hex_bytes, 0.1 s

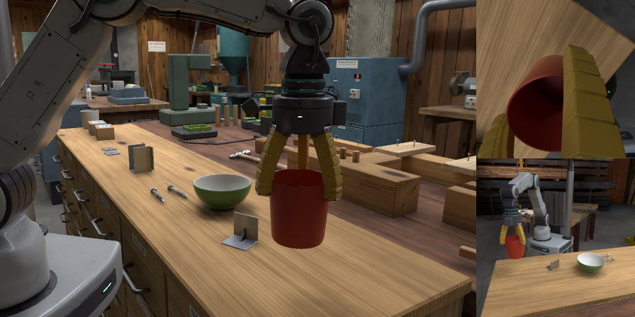R 94 194 575, 0 100 0, -24 0 -97, 88. Camera 366, 0 24 97, 100 0 0

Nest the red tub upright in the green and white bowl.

80A8038028008008003CD
